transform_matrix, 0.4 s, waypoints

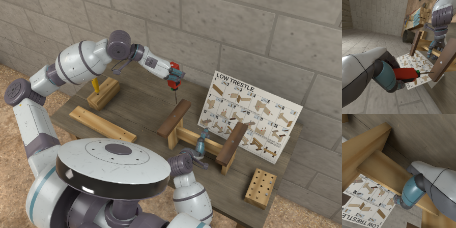R 676 19 99, 98 8 17, 17 2 -99, 24, tips 21 29 150, 29 81 151, 7 66 151. L 676 181 410, 69 -17 -71, 19 98 -5, 35, tips 20 -28 153, 28 -83 154, 7 -84 153. Base. Camera -73 -300 1222, 53 36 -77, 51 -86 -4
right matrix: 0.078 0.166 0.983 0.676 -0.997 0.019 0.076 0.019 -0.006 -0.986 0.167 0.099; gripper: 0.024; thumb: 0.021 0.029 0.150; index: 0.029 0.081 0.151; middle: 0.007 0.066 0.151
left matrix: -0.703 0.187 0.687 0.676 0.095 0.981 -0.169 0.181 -0.705 -0.054 -0.707 0.410; gripper: 0.035; thumb: 0.020 -0.028 0.153; index: 0.028 -0.083 0.154; middle: 0.007 -0.084 0.153
base: 0.000 0.000 0.000

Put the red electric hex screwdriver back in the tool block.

right matrix: 0.080 0.165 0.983 0.676 -0.997 0.009 0.079 0.020 0.004 -0.986 0.165 0.099; gripper: 0.010; thumb: 0.024 0.072 0.136; index: 0.029 0.065 0.148; middle: 0.007 0.057 0.148
left matrix: -0.707 0.197 0.680 0.689 0.095 0.978 -0.184 0.279 -0.701 -0.065 -0.710 0.402; gripper: 0.020; thumb: 0.029 -0.081 0.131; index: 0.029 -0.051 0.141; middle: 0.006 -0.068 0.147
